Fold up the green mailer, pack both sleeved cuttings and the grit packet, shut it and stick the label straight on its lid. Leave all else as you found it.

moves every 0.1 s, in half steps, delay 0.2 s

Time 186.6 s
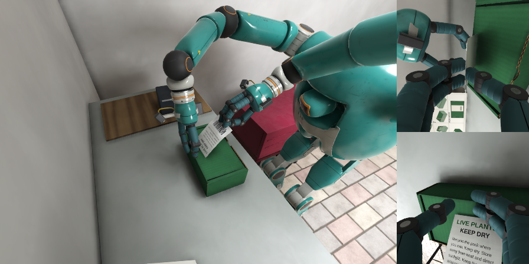C544 R493609344514593465466538586023t500481646i512519647m488524649e519549431 L516594357420550466546587520000t500511643i512497645m488498645e581521319

R486468603m500492498 L480500491500510500500
R502476602 L477504487500508498500
R514482598 L481508487
R512490562 L496518496502500496500
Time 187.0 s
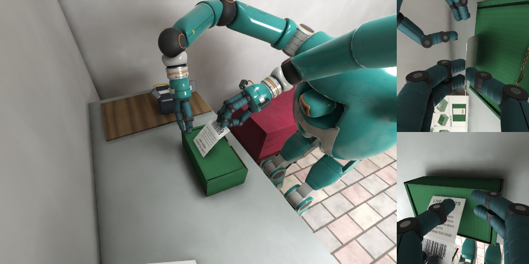C544 R489601363514593465466538586022t500481646i512519647m488521647e518544448 L514593356419550469546587518000t500511643i512497645m488498645e582522317

L510528506504500494500
L516530507504500490500e492506504
R500502498 L516528505506500488500e496502502
L512528506505500486500
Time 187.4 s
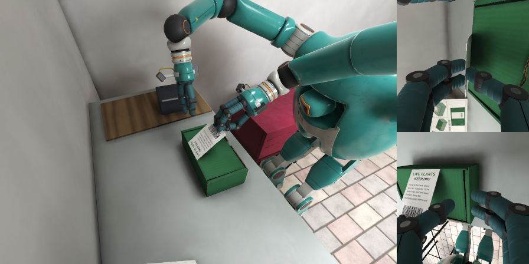C544 R491599376514593465466538586020t500481646i512519647m488519647e520542462 L513597355420553471549585518000t500511643i512497645m488498645e581524315

L510528504505500484500
L506524502507500482500
L502522500507500482500
L500520500505500484500
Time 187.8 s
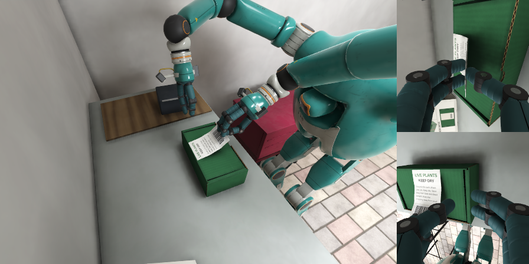C544 R491599376514593465466538586020t500481646i512519647m488519647e520542462 L516602356425560472556580521000t500511643i512497645m488498645e580525315

L500516500505500486500
hold
L500502500
hold
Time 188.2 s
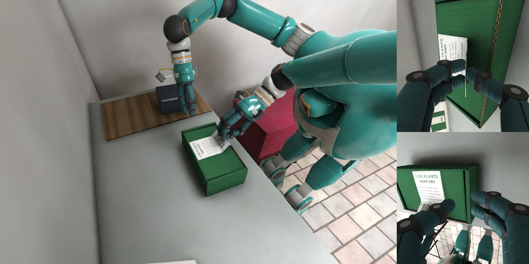C544 R491599376514593465466538586020t500481646i512519647m488519647e520542461 L516607356433570475566571524000t500511643i512497645m488498645e580527312

hold
hold
hold
hold
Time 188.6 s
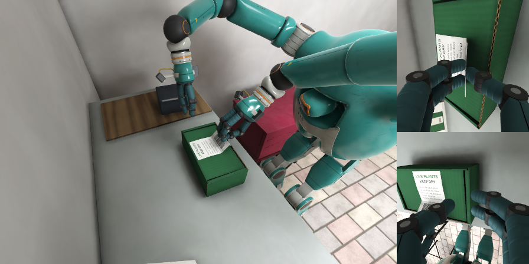C544 R491599376514593465466538586020t500481646i512519647m488519647e520542461 L516608356435572476567570525000t500511643i512497645m488498645e580527312

hold
R510508462 L502500500500502500500
R519516423 L504500498500504500500
R524522407
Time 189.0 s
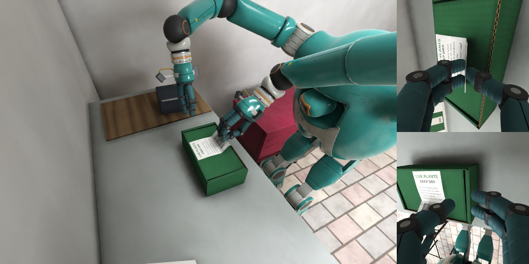C544 R491599375514593465466538586020t500481646i512519647m488519647e520542461 L516608356435572476567570525000t500511643i512497645m488498645e580527312

R523524413e497506426
R519534433e500506440
R514542453e498512456
R507540476e495520482
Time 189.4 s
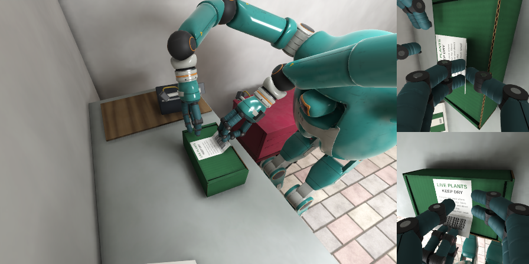C544 R496604357514593465465537586020t500481646i512519647m488519647e519543447 L517608356434572477568570524000t500511643i512497645m488498645e580527311

R504530494e494518494
R502514500e498506500 Le502494504
R502508502
R502494500
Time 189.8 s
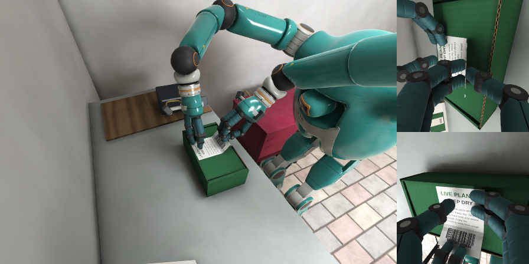C544 R497611352514593465466538586018t500481646i512516646m488517646e518546441 L517608356434572477568570524000t500511643i512497645m488498645e580527311

R502484496i500503501
R509484474
R518496455i500501500
R515514463
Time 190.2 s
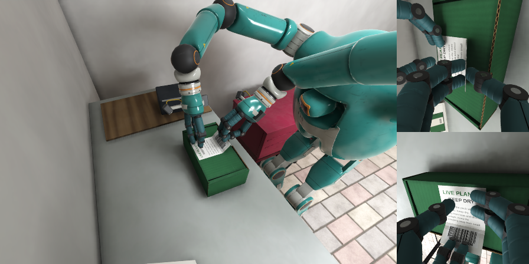C544 R498609351514593465466538586020t500481646i512518647m488518647e518546441 L517608356434572477568570524000t500511643i512497645m488498645e580526312

R503522486
R498518500
R498508502i500501501
R500494502
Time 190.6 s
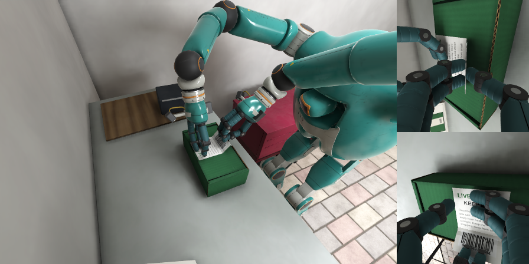C544 R500610345514593465466538586019t500481646i512517646m488517646e519547435 L517608356434572477568570524000t500511643i512497645m488498645e580526312

R502482498i500503502
R509484476i500502501
R518498455i500501500
R515514463
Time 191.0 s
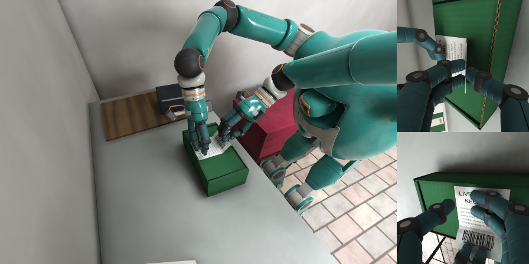C544 R500608345514593465466538586020t500481646i512518647m488518647e519546435 L517608356434572477568570524000t500511643i512497645m488498645e580526312

R505522486
R500516500
R500508502
R500496500
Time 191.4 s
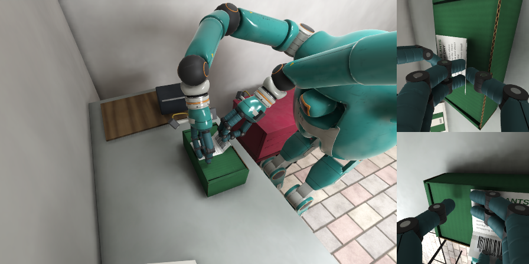C544 R503611339513593465466538586019t500481646i512516646m488517646e520547429 L517608356434572477568570524000t500511643i512497645m488498645e580526312

R502484506
R515484535e500474542
R527496563e497468566
R520510551e496484552
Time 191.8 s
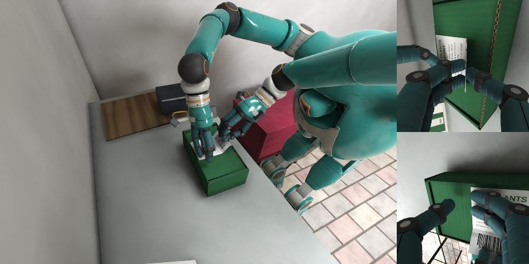C544 R503609339514593465465537586019t500481646i512518646m488518647e520547430 L517608356434572477568570524000t500511643i512497645m488498645e580526312

R507518520
R500520502
R500516498
R500514500
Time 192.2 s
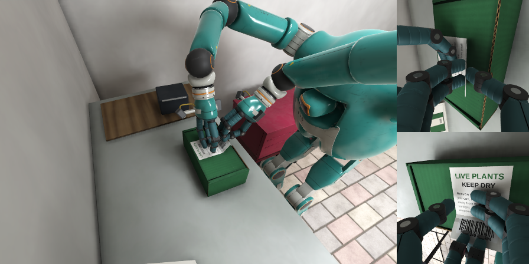C544 R506611348513593465466538586019t500481646i512517646m488518647e519543440 L517608356434572477568570524000t500511643i512497645m488498645e580526312

hold
Rm500503501
Ri500504502
Ri500505503m500504502
Ri500506503
Rm500505502
Ri500507503m500505502 L496500498
hold
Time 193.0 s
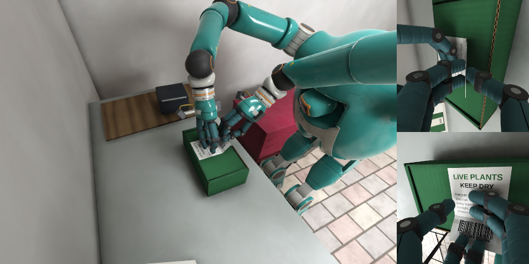C544 R506611348513593465466538586017t500481646i512515645m488516646e519544440 L517608356434572477568570524000t500511643i512497645m488498645e580526312

Ri500507503m500506502
Ri500508503
Rm500506502
R500516498i500509503 L498502500500500498500t500497499i500503499m500503499
R500518498m500507502 L498500498502500496500t500499500i500501500m500501500
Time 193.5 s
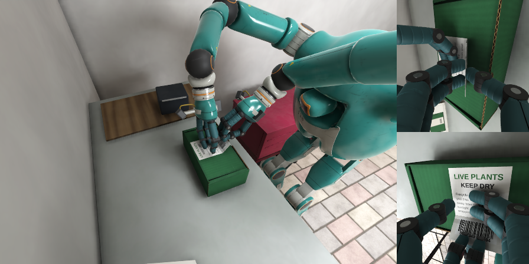C544 R506611348513593465466538586018t500481646i512516646m488517646e519543440 L517608356434572477568570524000t500511643i512497645m488498645e580526312

R500520498 L498500498502500492500t500502500i500498500m500498500
Ri500510504 L496500498504500488500t500503500i500497500m500497500
L498500498507500484500t500504500i500496500m500496500
L498500500509500480500t500507501i500491501m500490501
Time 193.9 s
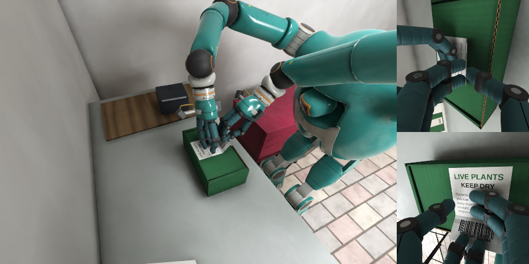C544 R506611348513593465466538586018t500481646i512516646m488517646e519544440 L517608356437575478571566524000t500512644i512496645m488497645e581526311

Ri500511504m500508503 L500502500507500478500t500508501i500490501m500489501
L504502502507500480500t500508501
Ri500512504 L506500502505500484500t500507501i500495501m500494501
L508500502505500486500t500506501i500497501
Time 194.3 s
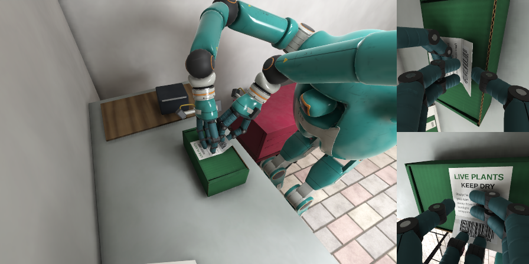C544 R506611348513593465466538586018t500481646i512516646m488517646e519543440 L517608356449584482579554528015t500519645i512487646m488488646e581527309

Rm500509503 L508498504504502488500
Ri500513504
L506498502502500498500t500501500
Ri500513504 Lt500496500
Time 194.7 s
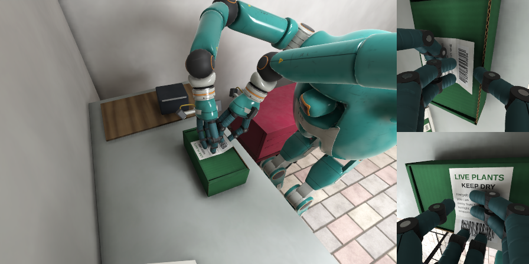C544 R507611348513593465466538586019t500481646i512517646m488517646e519543440 L518608357457589485584545529023t500524646i512484647m488484646e581528308

Lt500493500
Ri500514504
Rm500509503
L496502498
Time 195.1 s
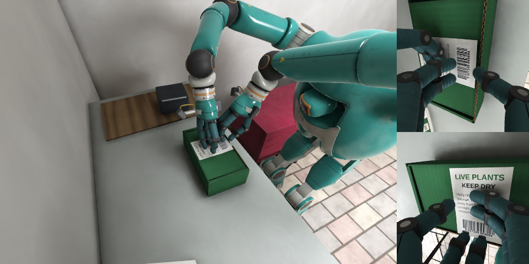C544 R507611348513593465465538586019t500481646i512517646m488517646e519543440 L519608357457589486584545529020t500521646i512483647m488484646e581528308

hold
Rm500509503
Ri500515505
hold
R498520500m500510503 L502496494e506492500
R500514500i500515504m500509502 L517474467e531480475
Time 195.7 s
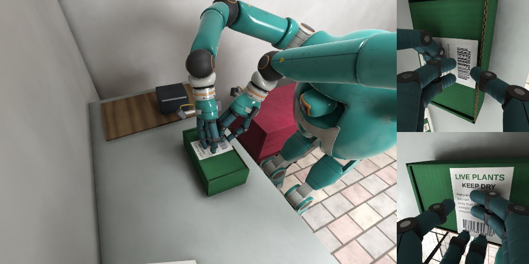C544 R507611348513593464465538586019t500481646i512517646m488518647e519543440 L518608357457589485584545529017t500518646i512483647m488484646e581528308

R502506500 L534452439500502498500t500503500i500496500m500496500e560472446
R502496502 L541452416500504498500t500512500i500488500m500487500
R506488502 L542464406502506496500t500515500i500484500m500484500
R526486499m500501500 L542472402502508494500
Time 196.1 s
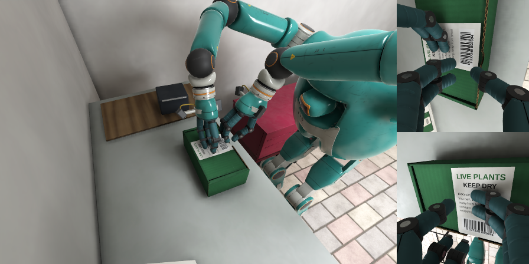C544 R507610348513593464465538586021t500481646i512518647m488520647e519543439 L521604352457589485584545529018t500518646i512483647m488484646e588525302

R550490494i500505500m500494498 L542476402502508494500e589510428
R562500490i500493498m500492498 L542476402500508496500e590512438
R560510488i500488497 L538476410500508496500e584518447
R538520490i500489497 L524486443e551512470
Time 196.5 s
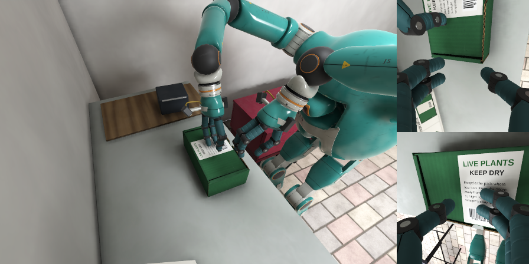C544 R512608347514593465466538586030t500481646i512531650m488525648e520541440 L531596330459591489587542525048t500533646i512468647m488468647e606526285

R512526498i500493498
R498518500
R498508502i500499500 L498502502
R500492498
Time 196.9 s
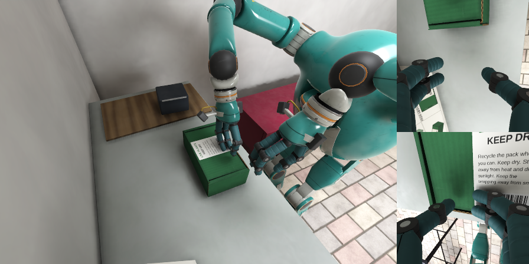C544 R521611345513593465465537586021t500481646i512519647m488519647e521539439 L537593317460591491589541521049t500534646i512467647m488467647e618528277

R498480502
R489482524
R480498547
R483516537
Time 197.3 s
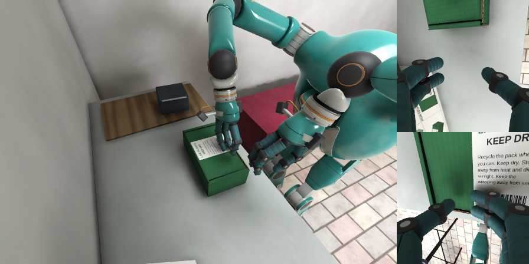C544 R520609346514593465466537586019t500481646i512518647m488518647e521539439 L537593317460591490589541521049t500534646i512467647m488467647e618528277

R495524514
R500516500
R502504498
R502492500
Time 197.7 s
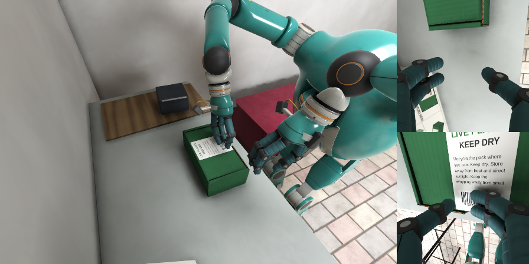C544 R518611353514593465466538586020t500481646i512518647m488518647e520540445 L537593317460591490589541521049t500534646i512467647m488467647e618528277

R498480504i500502501
R489484524
R482498545e502496540
R485514537
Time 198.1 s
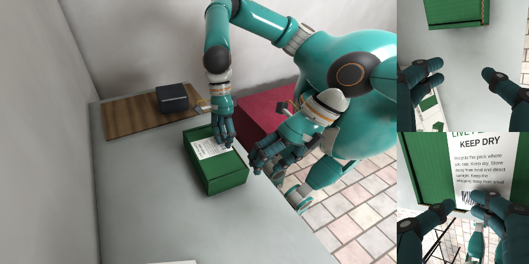C544 R518609353514593465466537586020t500481646i512518647m488518647e520539446 L537593317460591490589541522049t500534646i512467647m488467647e618528277

R494522512
R500518500
R500506498i500501500
R500492500
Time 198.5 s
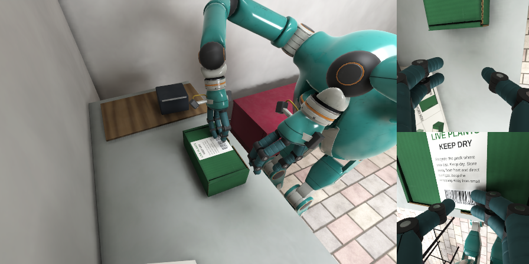C544 R515611359514593465466538586019t500481646i512517647m488518647e520540451 L537593317460591490589541521049t500534646i512467647m488467647e618529277

R500474502
R493450520
R486442547t500496500i500504500m500504500
R479454571t500488500i500512500m500513500
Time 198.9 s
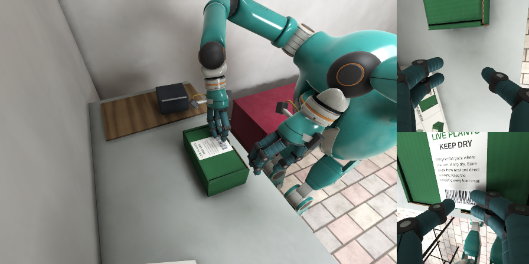C544 R515609359514593465466538586020t500481646i512518646m488518647e520539452 L537593317460591490589541522049t500534646i512467647m488467647e618529277

R475472585t500488500i500512500e515494575
R474482591e517500577
R472484591e519504573
R474486591e521508569
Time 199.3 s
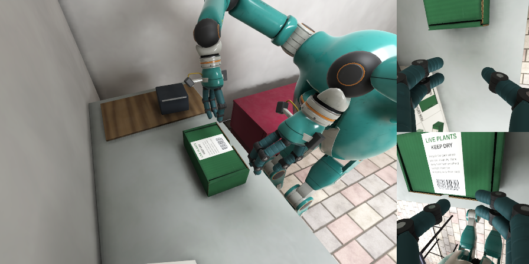C544 R511599373514593465466538586037t500472646i512526647m488527647e523537465 L537593317460591490589541521049t500534646i512467647m488467647e618528277

R475484585e523508563
R484490553
hold
R500500500
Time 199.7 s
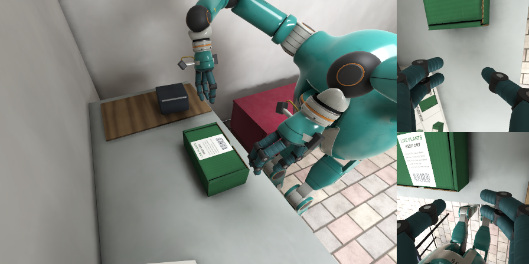C544 R506596390514593465466538586045t500469646i512530647m488531647e528538481 L537593317460591490589541521049t500534646i512467647m488467647e618528277

hold
hold
hold
L502498502
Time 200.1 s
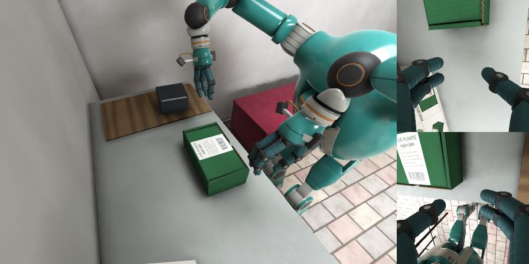C544 R505595395514593465466538586045t500469646i512530647m488531647e529538483 L537593317460591490589541522049t500534646i512467647m488467647e618528277

L502498502
hold
hold
hold
hold
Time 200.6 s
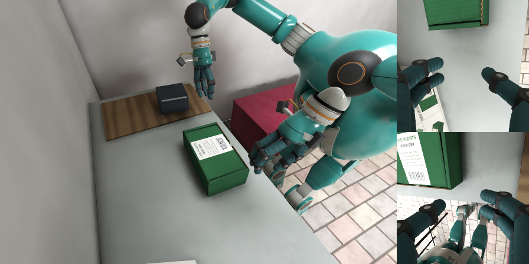C544 R505595395514593465466538586045t500469646i512530647m488531647e529538483 L537593317460591490589541521049t500534646i512467647m488467647e618528277

hold
hold
hold
hold
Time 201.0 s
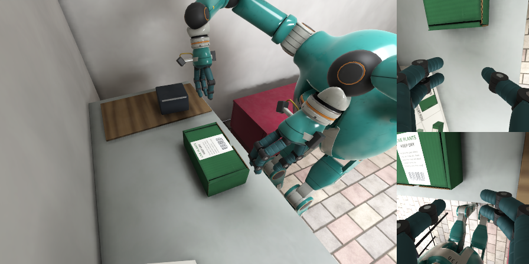C544 R505595395514593465466538586045t500469646i512530647m488531647e529538483 L537593317460591490589541521049t500534646i512467647m488467647e618528277

hold
hold
hold
hold
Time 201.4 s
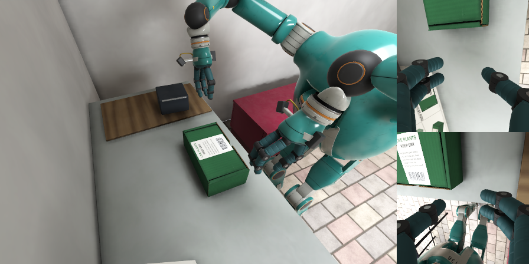C544 R505595395514593465466538586045t500469646i512530647m488531647e529538483 L537593317460591490589541521049t500534646i512467647m488467647e618528277

done
